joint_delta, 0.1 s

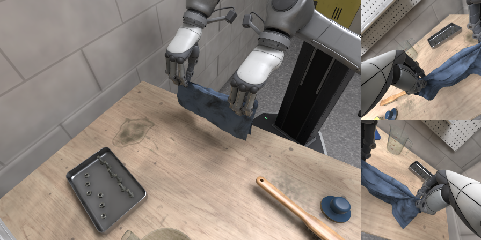R joints 74 45 -54 100 -125 78 -129, 652 -42 1062, 6 2 -100, 96 28 7, 0, tips 18 46 132, 25 61 135, 6 61 134, -11 58 131. L joints 66 49 -60 130 42 -108 98, 604 135 1062, 7 2 -100, -96 -27 -7, 0, tips 18 -46 132, 24 -61 135, 6 -60 134, -12 -57 131. Torso joints 739. Camera 908 390 1450, -30 -60 -74, -83 54 -10

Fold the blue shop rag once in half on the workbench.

R507504504503512510499501t500507497i499495498m500498499r500501500 L527512487509532504520501t500493497i499506498m500502499r500500500 T498
